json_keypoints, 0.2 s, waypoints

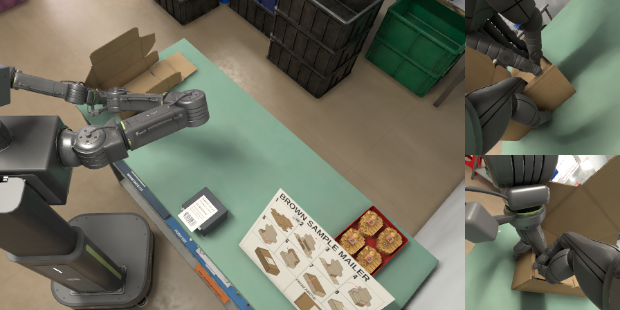R 428 -170 889, 12 5 -99, 94 31 13, 0, tips 9 37 100, 18 35 103, 3 43 106, -11 42 102, -23 44 92. L 456 -138 816, 2 -3 -100, -63 78 -4, 5, tips 13 -31 104, 17 -49 105, 4 -49 106, -11 -48 102, -24 -48 92. Base. Camera -458 -537 2084, 48 -5 -88, -4 -100 4
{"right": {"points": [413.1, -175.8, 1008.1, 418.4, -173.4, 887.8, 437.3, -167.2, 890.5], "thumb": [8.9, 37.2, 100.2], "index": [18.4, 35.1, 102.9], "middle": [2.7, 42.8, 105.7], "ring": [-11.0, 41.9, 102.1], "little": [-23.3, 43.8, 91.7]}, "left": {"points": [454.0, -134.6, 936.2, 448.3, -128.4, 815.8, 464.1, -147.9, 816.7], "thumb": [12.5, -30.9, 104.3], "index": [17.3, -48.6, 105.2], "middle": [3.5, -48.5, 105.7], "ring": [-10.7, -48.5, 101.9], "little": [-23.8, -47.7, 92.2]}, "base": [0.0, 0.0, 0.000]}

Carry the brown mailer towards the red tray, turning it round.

{"right": {"points": [413.8, -177.9, 996.6, 418.0, -175.6, 876.3, 436.9, -169.5, 878.7], "thumb": [8.2, 36.3, 100.4], "index": [21.1, 41.9, 105.7], "middle": [3.7, 40.8, 104.7], "little": [-23.3, 44.3, 91.6]}, "left": {"points": [453.9, -134.7, 936.1, 449.9, -130.5, 815.8, 462.5, -146.0, 816.5], "thumb": [12.6, -41.8, 100.6], "index": [17.0, -42.5, 103.0], "middle": [3.8, -44.5, 104.1], "ring": [-10.3, -46.7, 101.2], "little": [-23.5, -46.2, 91.6]}, "base": [-0.2, -0.1, 0.000]}
